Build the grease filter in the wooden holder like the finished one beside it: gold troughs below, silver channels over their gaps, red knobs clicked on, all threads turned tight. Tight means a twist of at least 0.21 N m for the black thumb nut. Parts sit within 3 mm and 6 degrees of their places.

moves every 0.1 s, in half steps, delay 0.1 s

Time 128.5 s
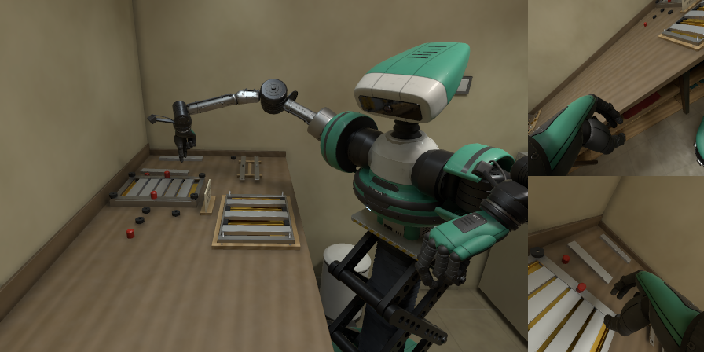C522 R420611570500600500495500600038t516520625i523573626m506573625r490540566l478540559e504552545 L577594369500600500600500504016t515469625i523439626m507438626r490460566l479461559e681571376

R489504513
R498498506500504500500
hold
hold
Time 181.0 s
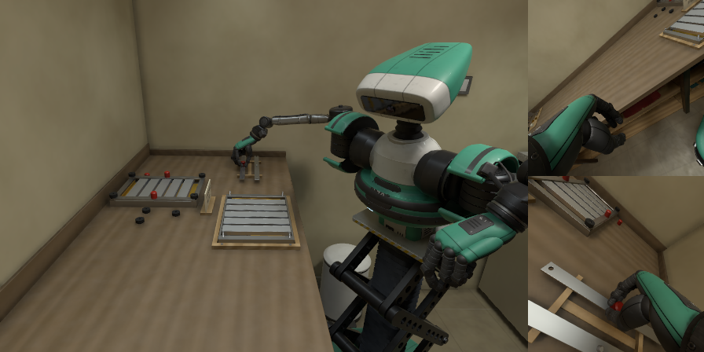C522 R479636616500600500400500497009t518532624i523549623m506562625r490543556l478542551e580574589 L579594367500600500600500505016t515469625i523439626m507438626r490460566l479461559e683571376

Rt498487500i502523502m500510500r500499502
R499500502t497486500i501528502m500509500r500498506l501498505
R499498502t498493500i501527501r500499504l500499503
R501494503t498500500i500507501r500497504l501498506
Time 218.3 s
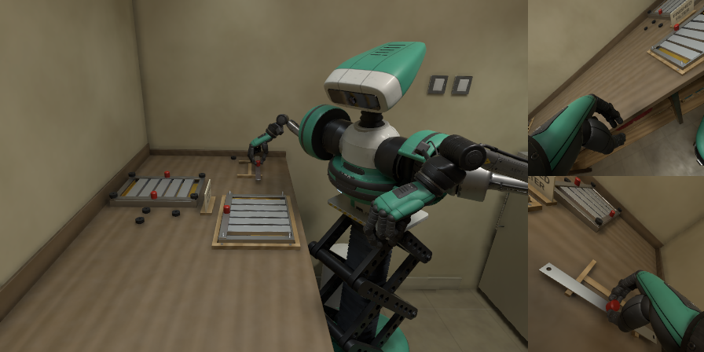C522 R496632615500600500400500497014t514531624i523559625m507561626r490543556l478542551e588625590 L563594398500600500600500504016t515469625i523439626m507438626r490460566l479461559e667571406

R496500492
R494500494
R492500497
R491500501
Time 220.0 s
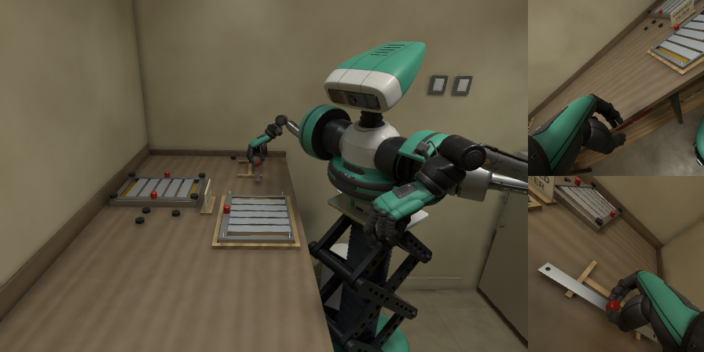C522 R495633615500600500400500497014t514531624i524559625m507561626r490543556l478542551e587625590 L563594398500600500600500504016t515469625i523438626m507438626r490460566l479461559e667571406

R500514500m499489496
R500518500t502521493i498490497
R500524500t503523492i498489496m499487495
R500530500t503526490i498488495m500486494
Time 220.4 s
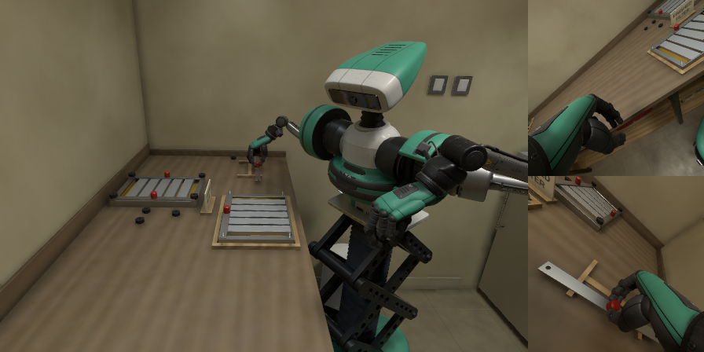C522 R495634614499600500400499497013t514532624i523558625m506561625r490543556l478542551e588625589 L564594398500600500600500504016t515469625i523439626m507438626r490460566l479461559e667571406

R499534502t504527489i498487495m500485493
R499536502
R500536500t504527490m499486494
R500536500
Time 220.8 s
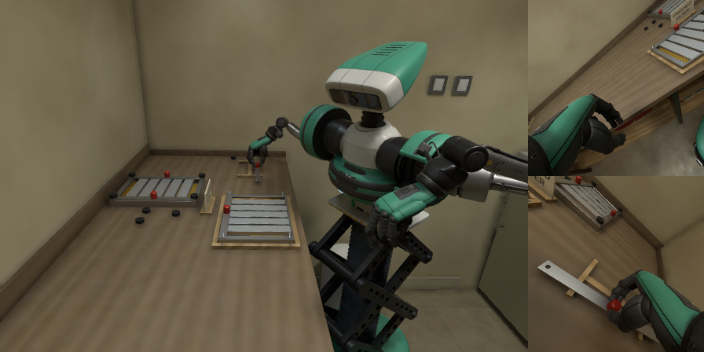C522 R495636614498600501400499497012t514532623i523557624m507561625r490543556l478542551e588626588 L564594397500600500600500504016t515469625i523439626m507438626r490460566l479461559e667571406

hold
R499532502
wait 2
R501528503t504525491i499491497m500488495
R501522503t504522493i499492498m500489496
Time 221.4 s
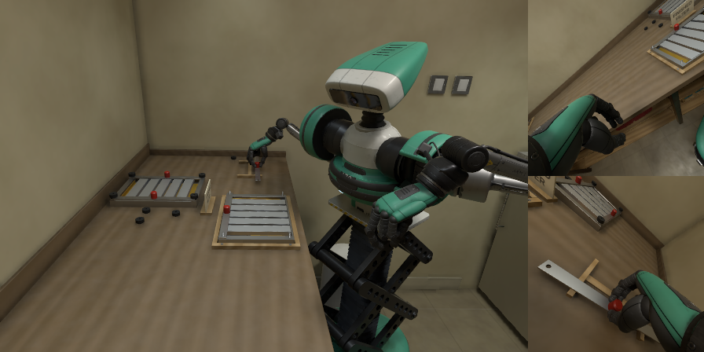C522 R495636614498600501400498497012t513531624i523556624m506560624r490543556l478542551e588626588 L564594397500600500600500504016t515469625i523438626m507438626r490460566l479461559e667571406

R499512502t504521493
R500500500t504520494i499493498m500490497
R500490500t503519494
R500482500t503518495i498493497
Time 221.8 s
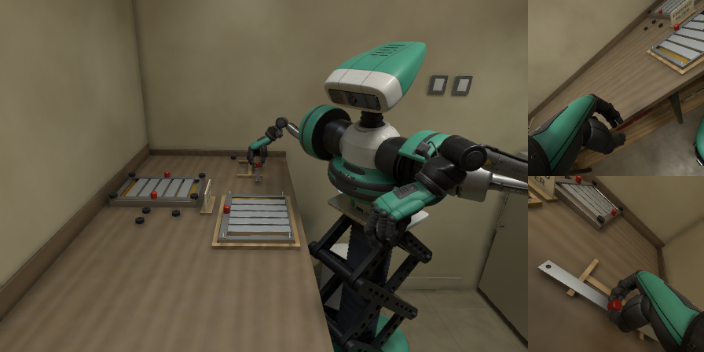C522 R495635614500600500400500497013t514531624i524557625m507561626r490543556l478542551e588625589 L563594398500600500600500504016t515469625i523439626m507438626r490460566l479461559e667571406

R501474498
R501474498t502517495
R500482500
R499490502
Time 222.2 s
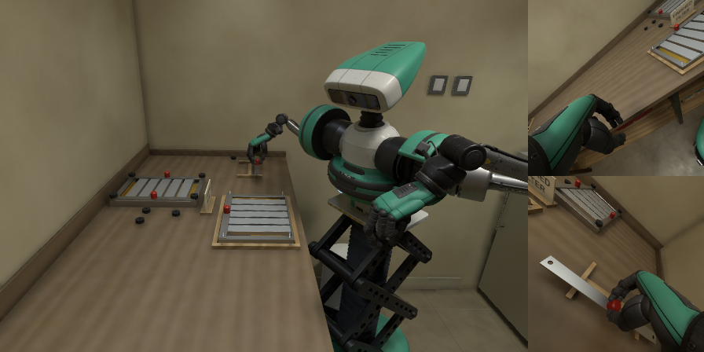C522 R495631614500600500400500497013t515531624i523557625m507561626r490543556l478542551e587624591 L563594398500600500600500504016t515469625i523438626m507438626r490460566l479461559e667571406

R500494500
R500494500
hold
hold
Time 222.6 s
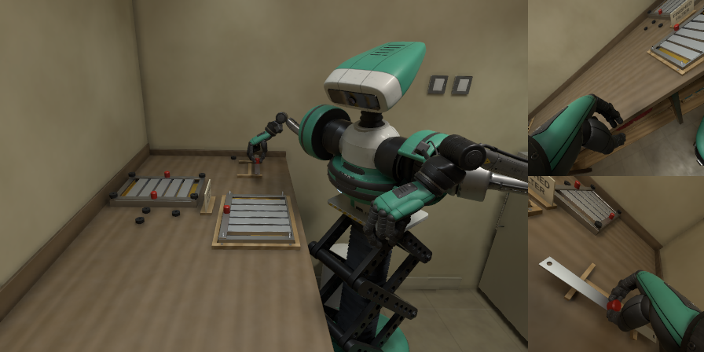C522 R495630614500600500400500497013t515531624i523557625m507561626r490543556l478542551e586624592 L563594398500600500600500504016t515469625i523439626m507438626r490460566l479461559e667571406

hold
Rt501517495i499494498
R500496500
R501490498
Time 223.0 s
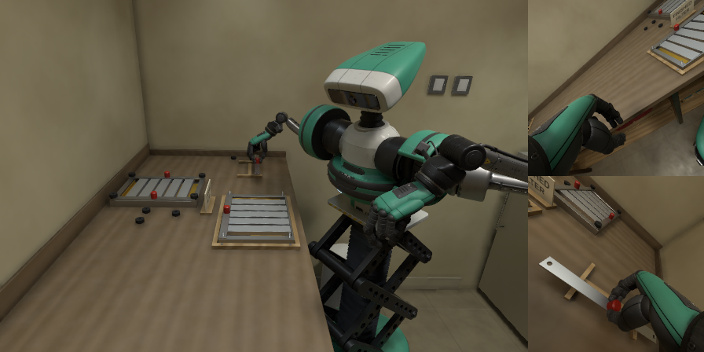C522 R495630614500600500400500497013t514531624i524557625m507561626r490543556l478542551e586624592 L563594398500600500600500504016t515469625i523438626m507438626r490460566l479461559e667571406

R502480494500496500500
R503470484500488500500
R508462465501472498500
R514458441503454499500
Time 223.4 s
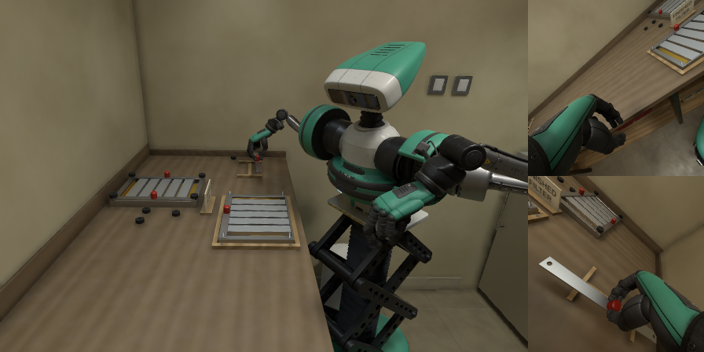C522 R496624611500600500401500487013t514531624i524558625m507561626r490543556l478542551e585622594 L563594398500600500600500504016t515469625i523439626m507438626r490460566l479461559e667571406

R519458420500438500500t500517494
R522460406500424500500m499490495e492480525
R523464398500418500500e493466533
R524468394499416497500e477470536
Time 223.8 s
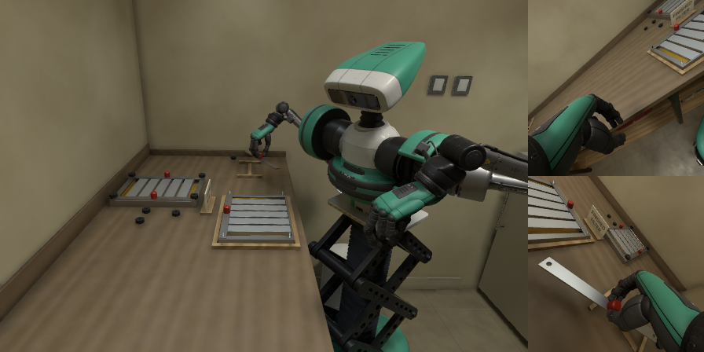C522 R500616593499600501419500442013t514531624i524557625m506561626r490543556l478542551e584618599 L563594398500600500600500504016t515469625i523439626m507438626r490460566l479461559e667571406

R524474394499416497500e469476536
R524480394498416499500e470464538
R526490395498416499500e462464538
R526494395499416497500
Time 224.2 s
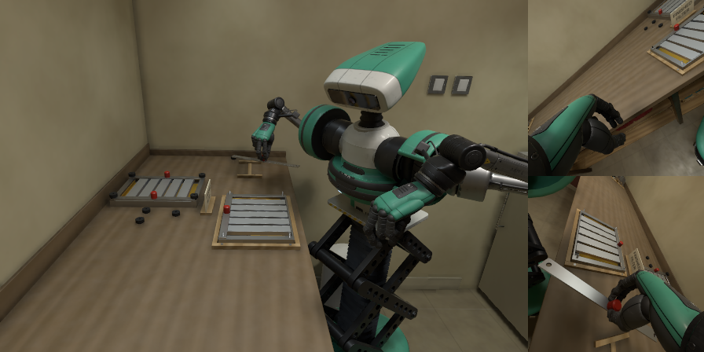C522 R505612571499600501465501406013t514531624i524558625m506561626r490543556l478542551e577611607 L563594398500600500600500504016t515469625i523439626m507438626r490460566l479461559e667571406

R524498394499416497500
R518498411498428499500
R509500450498458499500
R503498484
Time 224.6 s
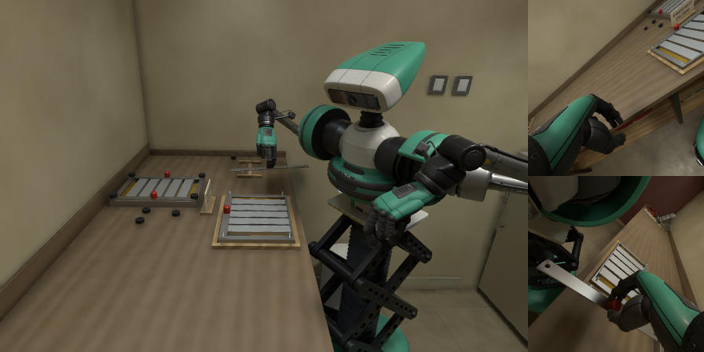C522 R508612554500600501512501401013t513531624i524557625m506561626r490543556l478542551e563608612 L563594398500600500600500504016t515469625i523439626m507438626r490460566l479461559e667571406

R503498499498498499500
hold
hold
hold
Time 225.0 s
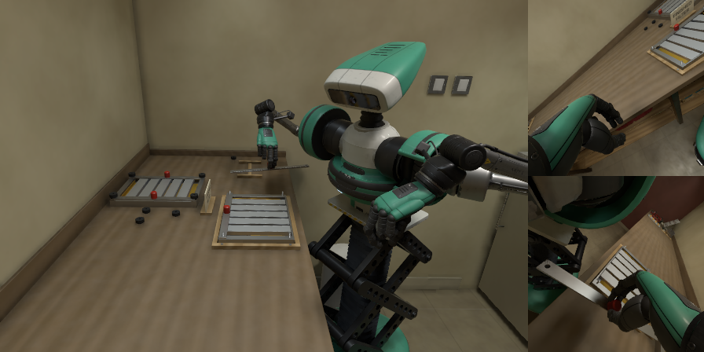C522 R509612554500600500513500401013t513531624i524557625m506561626r490543556l478542551e562608612 L563594398500600500600500504016t515469625i523439626m507438626r490460566l479461559e667571406

hold
hold
R502494488500490500500
R503492478500480500500
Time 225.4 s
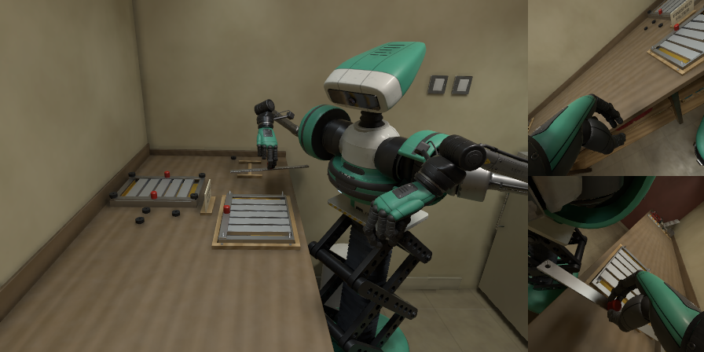C522 R509612553500600500515500401013t513531624i524558625m506561626r490543556l478542551e561607613 L563594398500600500600500504016t515469625i523439626m507438626r490460566l479461559e667571406

R503494480500482500500
hold
hold
hold
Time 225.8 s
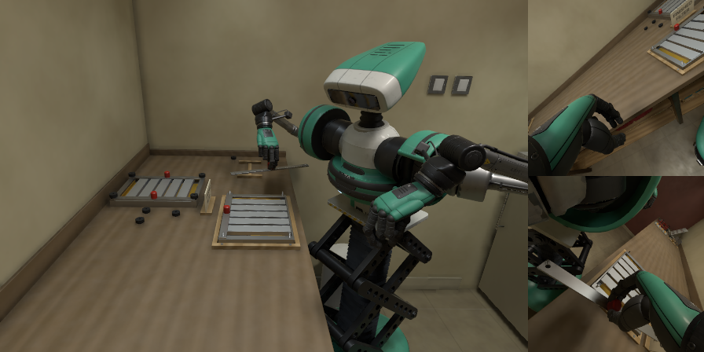C522 R509611551500600500523500403013t513531624i524557625m506561626r490543556l478542551e558606613 L563594398500600500600500504016t515469625i523439626m507438626r490460566l479461559e667571406

hold
hold
R500494487500490500500
R503490472498478499500
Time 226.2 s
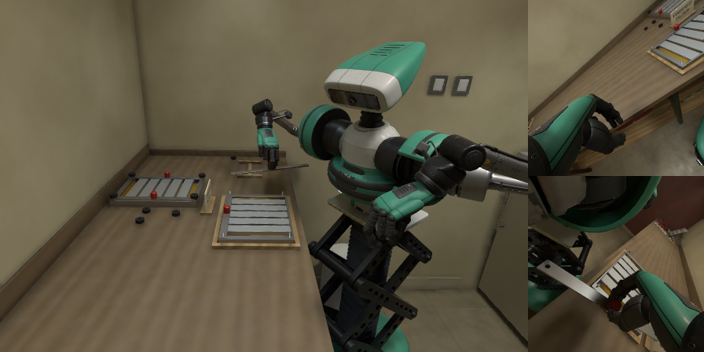C522 R509610549500600500528500404013t513531624i524557625m506561626r490543556l478542551e556606614 L563594398500600500600500504016t515469625i523439626m507438626r490460566l479461559e667571406

R509486448498458499500e428462513
R515484427500442500500e394440512
R523486409500428500500
R528490400500422500500
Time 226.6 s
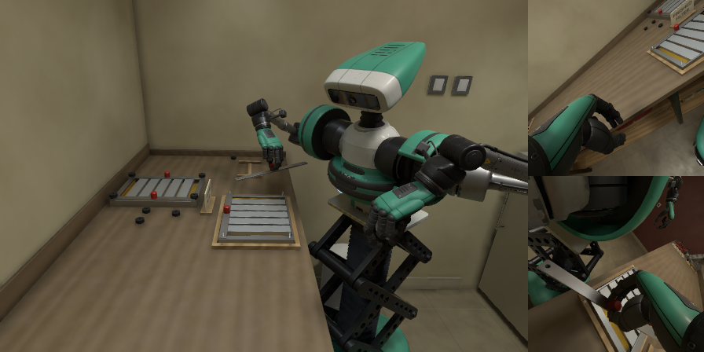C522 R512608536500600500560500420013t513531624i524557625m506561626r490543556l478542551e536595615 L563594398500600500600500504016t515469625i523439626m507438626r490460566l479461559e667571406

R528498395498418499500
R525508397498418499500
R524524398498420499500
R522536404497426501500t502516495m500489495e382392377
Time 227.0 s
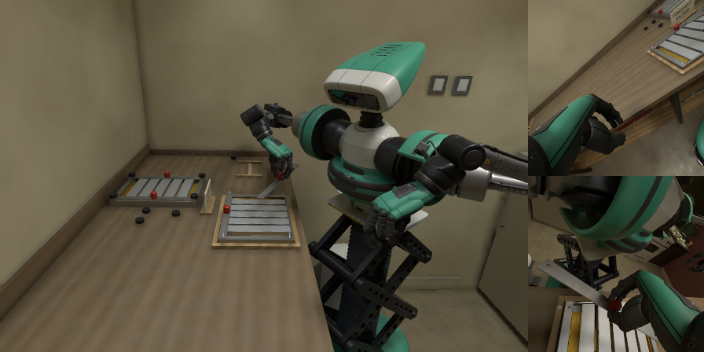C522 R517610515500600501594500465013t513531624i524557625m506561626r490543556l478542551e505569601 L563594398500600500600500504016t515469625i523439626m507438626r490460566l479461559e667571406

R519546420496438499500
R516546440496452499500
R509534467496472499500
R505520487497488501500
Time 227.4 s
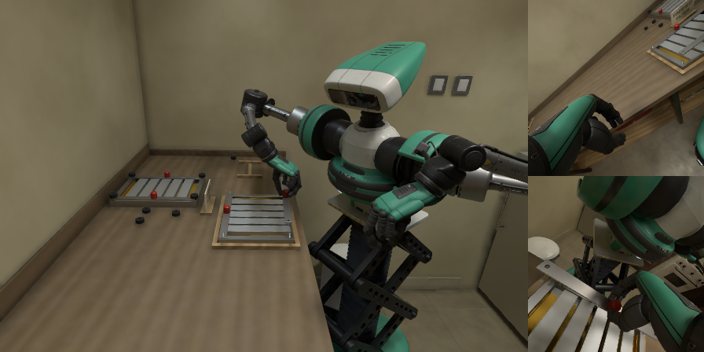C522 R520619502501600500600499500013t514531624i524557625m507561626r490543556l478542551e490559580 L563594398500600500600500504016t515469625i523439626m507438626r490460566l479461559e667571406

R501510496e498490493
Re503484499
hold
hold
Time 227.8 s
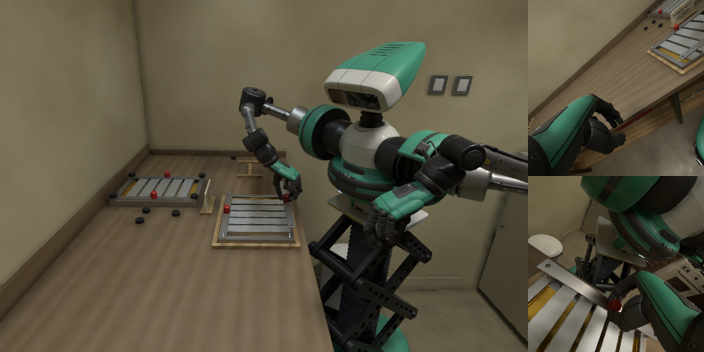C522 R520621502500600500600500501013t514531624i524557625m507561626r490543556l478542551e490557579 L563594398500600500600500504016t515469625i523439626m507438626r490460566l479461559e667571406

hold
hold
R500504500498500499500
R500508500497500501500
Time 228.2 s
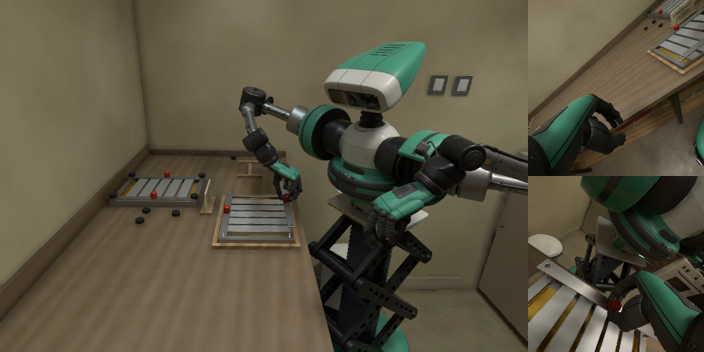C522 R520621502500600499600500501013t514531624i524557625m507561626r490543556l478542551e490557579 L563594398500600500600500504016t515469625i523439626m507438626r490460566l479461559e667571406

R500516500495502502500
R501520498494502504500
R501522498494502504500
R500520500
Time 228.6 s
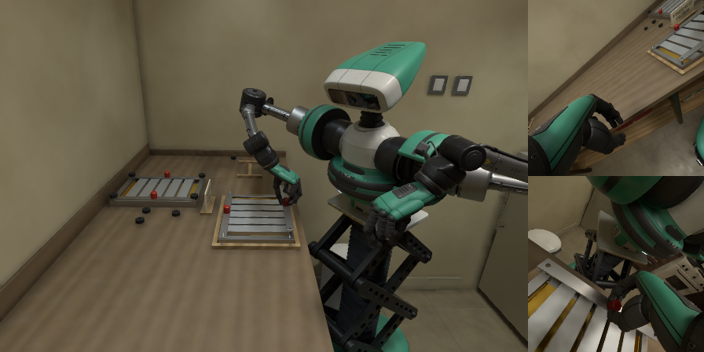C522 R520625501497600496600503500013t514531624i524557625m507561626r490543556l478542551e490559580 L563594398500600500600500504016t515469625i523439626m507438626r490460566l479461559e667571406

R500518500497502501500
R500516500e501496498
R500516500e500490494
R500516500e499492491
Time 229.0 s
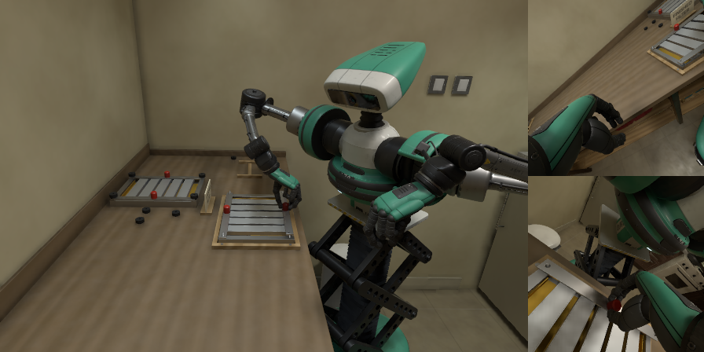C522 R520629501497600495600503499013t514531624i524557625m507561626r490543556l478542551e490558580 L563594398500600500600500504016t515469625i523439626m507438626r490460566l479461559e667571406

R500512500e499496497
R500506500
R500502500
R500500500
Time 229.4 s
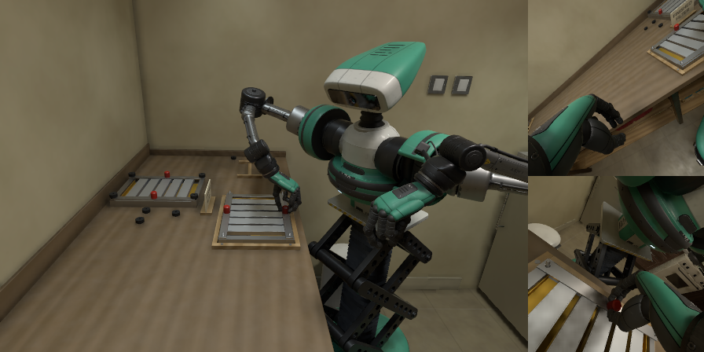C522 R520631501497600495600503499013t514531624i524557625m507561626r490543556l478542551e490558579 L563594398500600500600500504016t515469625i523439626m507438626r490460566l479461559e667571406

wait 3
R500500500t500508498i499497499m499494497
Rt500499500i500499500m500499500
Ri500501500m500501500
Rt500499500i500502500m501502500
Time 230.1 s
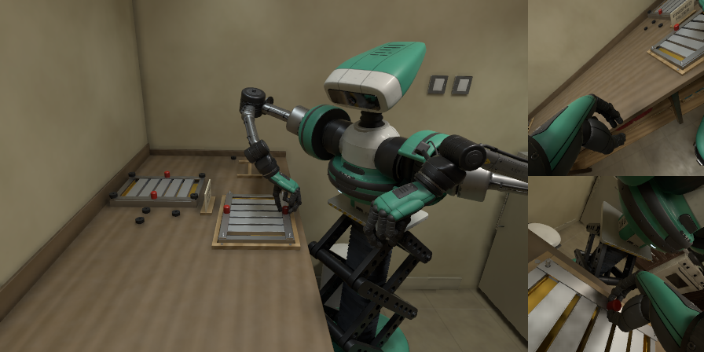C522 R520631501497600495600503499016t514530624i524558625m506562626r490543556l478542551e490558579 L563594398500600500600500504016t515469625i523439626m507438626r490460566l479461559e667571406

Rt500498500i500503500m500502500
Rt500497500i500503500m500503500
Rt501492500i500511500m500508499r500500503l501498502
Rt501495500i499511500m500507499r500499504l501497503
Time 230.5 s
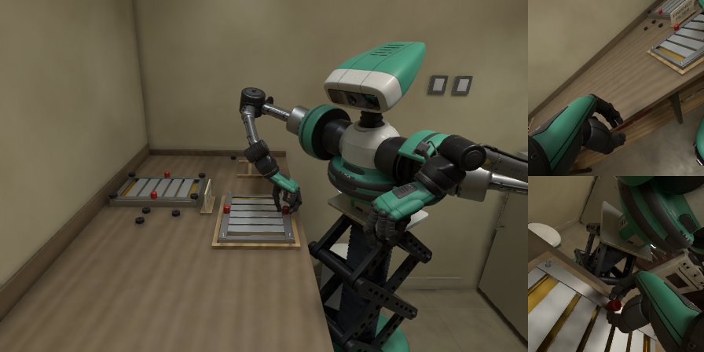C522 R520631501497600495600503499023t514526624i524563625m507566626r490543556l478541551e490558579 L563594398500600500600500504016t515469625i523439626m507438626r490460566l479461559e667571406

Ri500508500r500498507l500498505
Ri500502500m500501500l500499504
Rr500500504
Rr500500502l501500502
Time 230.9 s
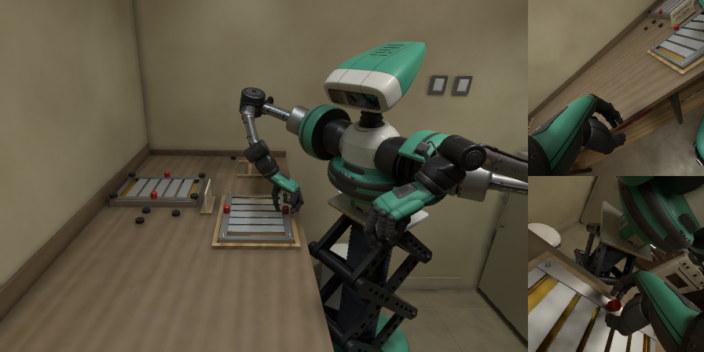C522 R520631501497600495600503499033t514523624i524570625m507571625r490541563l478539557e490558579 L563594398500600500600500504016t515469625i523439626m507438626r490460566l479461559e667571406

Rr500500502
Rl500500502
R500496500r500500502l500500502
R500490500r500499501
R496478501500502500500
R487462502500506500500
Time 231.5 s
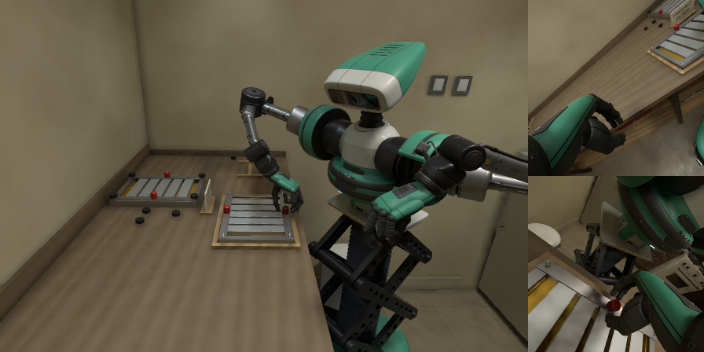C522 R520630501497600495600503499032t514523624i524570625m507571625r490540566l479539559e490558580 L563594398500600500600500504016t515469625i523438626m507438626r490460566l479461559e667571406

R468446502500514500500
R444432502501524498500
R423428503503532499500
R403434505503540499500
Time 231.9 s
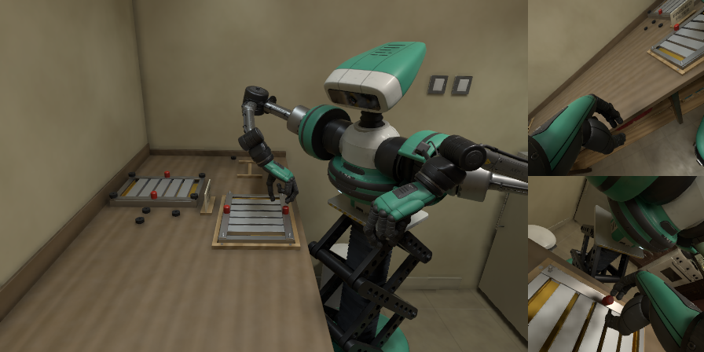C522 R512618502497600495599502486032t514523624i524570625m507571625r490540566l479539559e494557586 L563594398500600500600500504016t515469625i523438626m507438626r490460566l479461559e667571406

R391450505503546499500
R382470504503552499500
R376486504503554499500
R372494504501554498500
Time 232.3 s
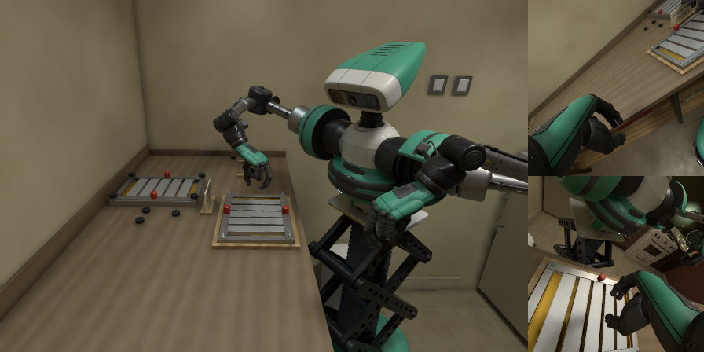C522 R489609503497600498589501454032t514523624i524570625m507571625r490540566l479539559e496558589 L563594398500600500600500504016t515469625i523439626m507438626r490460566l479461559e667571406

R369500506501556498500
R370502504501556498500
R370508504503556499500
R372516502502554501500
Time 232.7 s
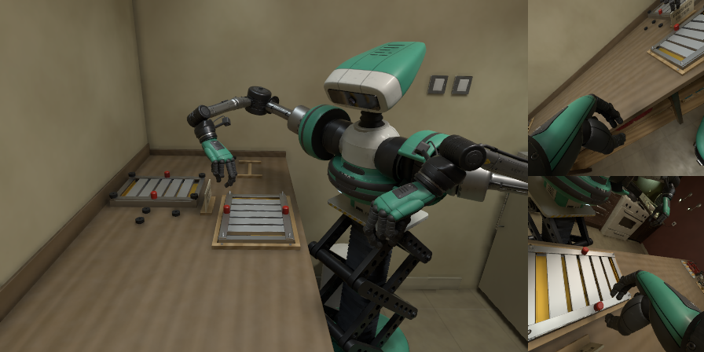C522 R462609504499600499564499424032t514523624i524570625m507571625r490540566l479539559e494557586 L563594398500600500600500504016t515469625i523439626m507438626r490460566l479461559e667571406

R380532503500550500500
R389550504500548500500
R401564504500542500500
R419566502500534500500
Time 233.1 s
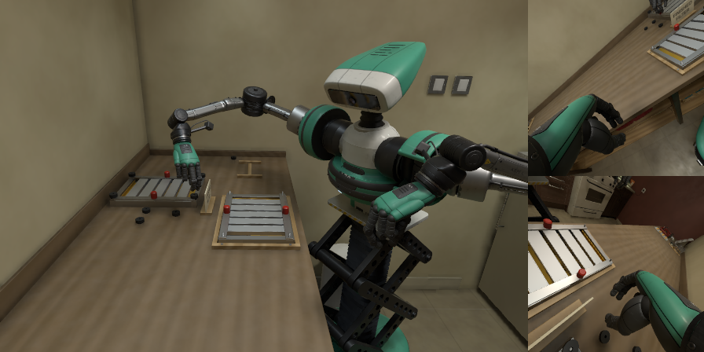C522 R438616505501600500534499406032t514523624i524570625m507571625r490540566l479539559e490559578 L563594398500600500600500504016t515469625i523439626m507438626r490460566l479461559e667571406

R445558500501524503500
R470540500501514503500
R487522500
R496510499499502502500
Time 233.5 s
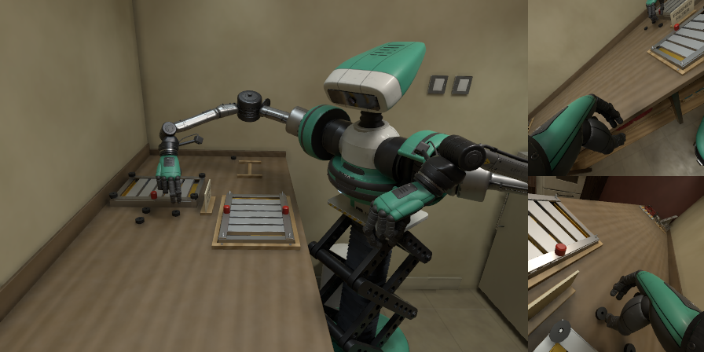C522 R428626506501600500519500402032t514523624i524570625m507571625r490540566l479539559e487562575 L563594398500600500600500504016t515469625i523439626m507438626r490460566l479461559e667571406

hold
R500502500
hold
hold
hold
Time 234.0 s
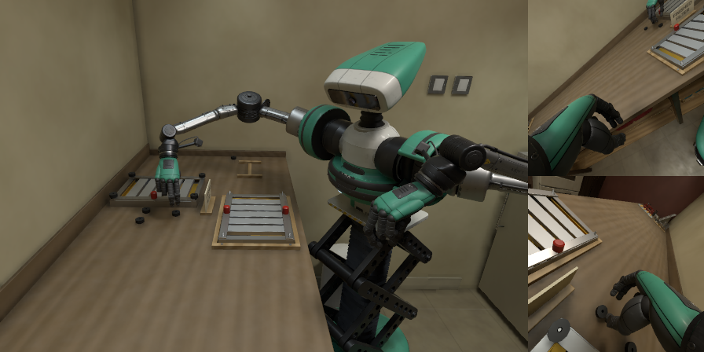C522 R428627506500600500519500402032t514523624i524570625m507571625r490540566l479539559e487562575 L563594398500600500600500504016t515469625i523439626m507438626r490460566l479461559e667571406

R501508503t501496500i500504500m500504500
R501518504
R500534506
R500544506t500499500
R500546506
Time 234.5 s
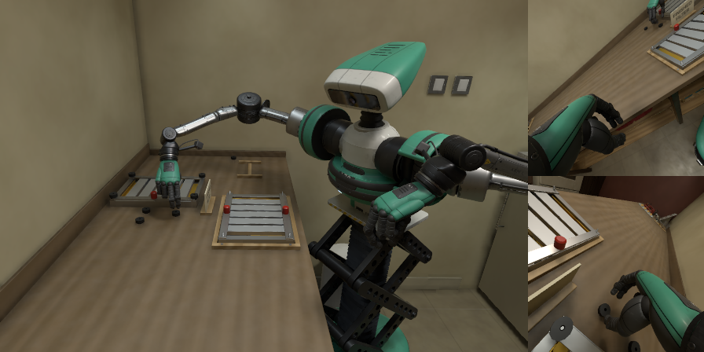C522 R428632507500600500519500402040t515519624i524574625m507574625r490540566l479539559e487564575 L563594398500600500600500504016t515469625i523439626m507438626r490460566l479461559e667571406

R499540504
R499524502
R501512498
hold
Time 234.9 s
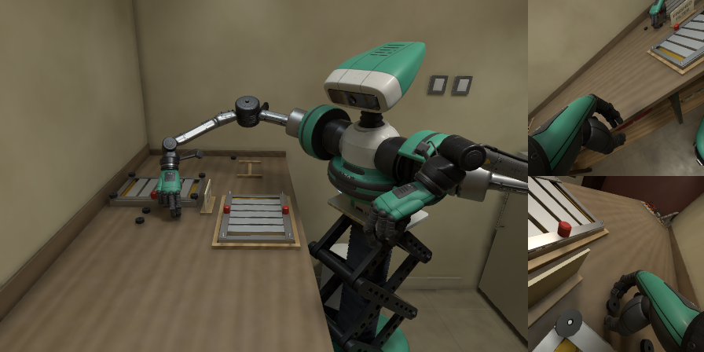C522 R428639507500600500519500402040t515519624i524574625m507575625r490540566l479539559e486566574 L563594398500600500600500504016t515469625i523439626m507438626r490460566l479461559e667571406

R502504501
hold
R500504500
R500502500
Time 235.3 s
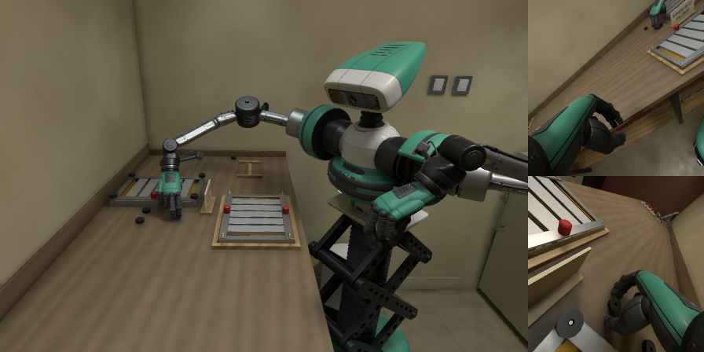C522 R428639507500600500519500402040t515519624i524574625m507575625r490540566l479539559e486566574 L563594398500600500600500504016t515469625i523439626m507438626r490460566l479461559e667571406

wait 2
R500498500t500505500i500495500m499495500
R500494500
R500492500m500495500
Rt500504500i500495500m500495500
Rt500503500i500495500m500495500
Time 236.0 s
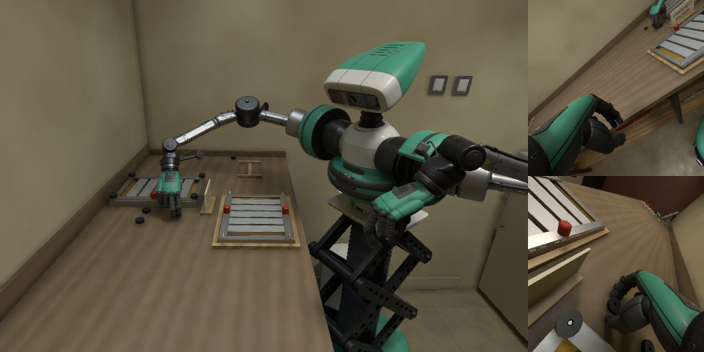C522 R428639507500600500519500402030t515524624i524569625m506570625r490540566l479539559e486566574 L563594398500600500600500504016t515469625i523439626m507438626r490460566l479461559e667571406

Rt500504500m500495500
Rt500504500i500495500m500495500
Rt500499500i500495500m500499500
hold
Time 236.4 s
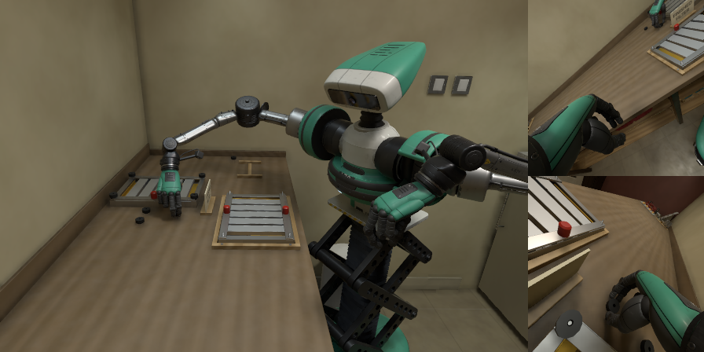C522 R428638507500600500519500402023t515527625i524564625m506565626r490540566l479539559e486566574 L563594398500600500600500504016t515469625i523439626m507438626r490460566l479461559e667571406

Rt500505499i499499500m500498499
R500494500t501513497i499498499m500495498r500501498l500500498
R500486500r500500497l501500497
R500470500i499496498m500495498
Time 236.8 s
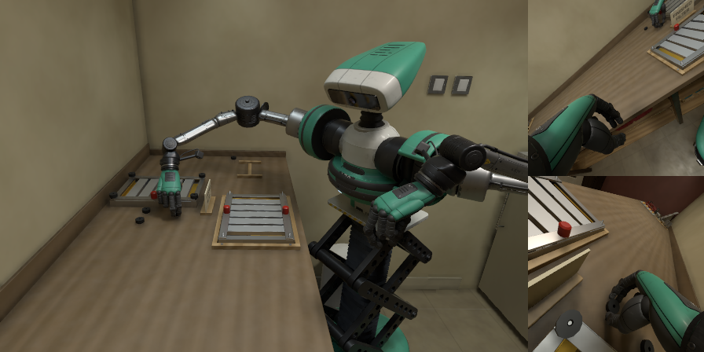C522 R428637507500600500519500402021t516528624i524563626m506564625r490540564l479539558e486566574 L563594398500600500600500504016t515469625i523439626m507438626r490460566l479461559e667571406

R502454501500498500500i499495498m500494498r500500497l501501497
R507432498500492500500t500510498r500500497
R515418494500482500500t500511498l500500498
R525404488500466500500t500511497i499495499r500500497l500500498
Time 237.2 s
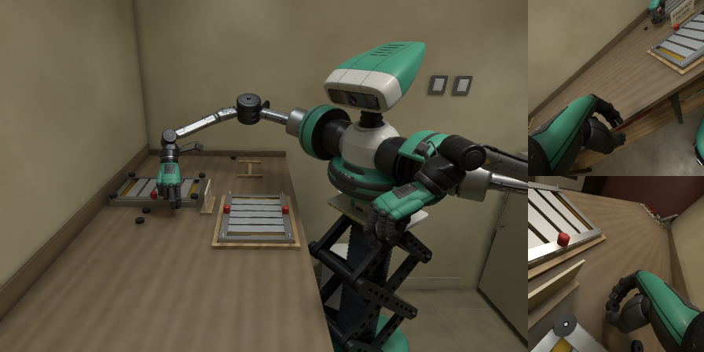C522 R429627507500600499523499403021t516528624i524563625m506564625r490540561l479540555e487561575 L563594398500600500600500504016t515469625i523439626m507438626r490460566l479461559e667571406

R537402483500450500500t501513497i499494499m500493498l500500498
R550412477500434500500t501515496i499493498m500492497r500501497l500501498
R558432473502422501500l500501498
R567460470503410499500
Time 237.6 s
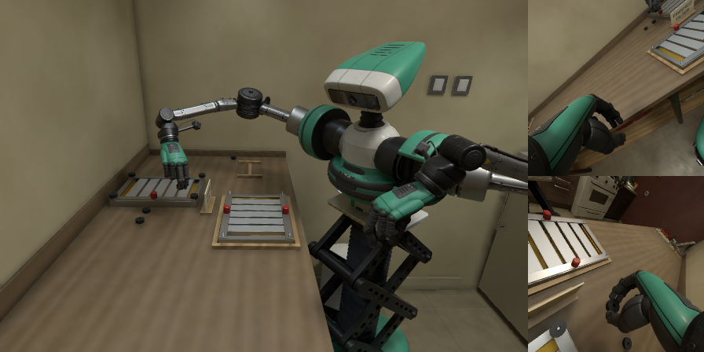C522 R437608503499600499557500418020t516528624i524563625m507564625r491540558l479540553e486556569 L563594398500600500600500504016t515469625i523439626m507438626r490460566l479461559e667571406

R572482468501404498500m499492497r499501499l500501499
R571502467501406498500
R564508469500414500500
R550510477501434498500r500501499
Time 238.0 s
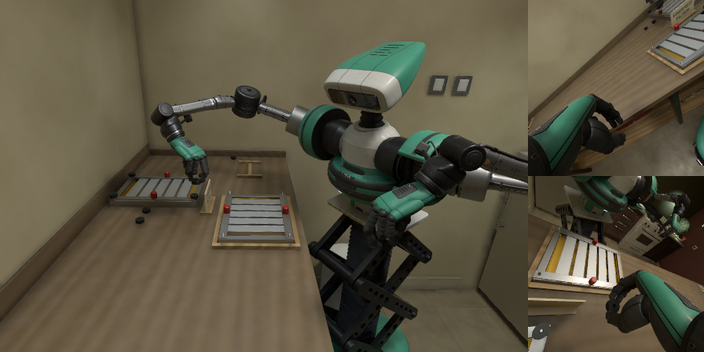C522 R451605497500600500595500470020t516528624i524563625m506564625r490541557l478541551e484554557 L563594398500600500600500504016t515469625i523439626m507438626r490460566l479461559e667571406

R532506486501458498500
R517504493501480498500
hold
hold
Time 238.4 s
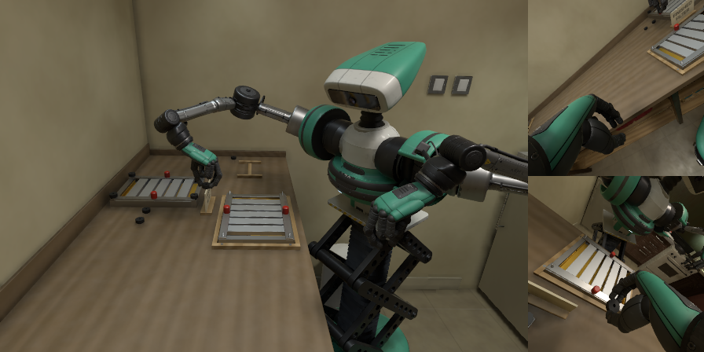C522 R457606494500600500600500496020t516528624i524563625m506564625r490542556l478541551e484554554 L563594398500600500600500504016t515469625i523439626m507438626r490460566l479461559e667571406

R499500502500500500500
hold
R500498500 B501508500
B502521500
